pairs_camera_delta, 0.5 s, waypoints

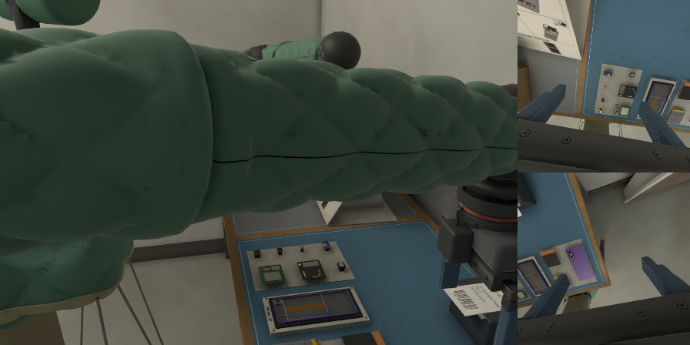R 235 153 516, 4 91 41, 8 41 -91, 110. L 174 -58 1061, 4 91 41, 8 41 -91, 110. Base. Camera 650, -4 -91 -41

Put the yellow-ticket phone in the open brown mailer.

R: position x=+0 y=+0 z=+0 rotation rx=+0.1 ry=+0.0 rz=+0.1 | L: position x=+0 y=+0 z=+0 rotation rx=+0.0 ry=+0.0 rz=+0.0 | base forward=-20 left=+26 turn_left=+0.0
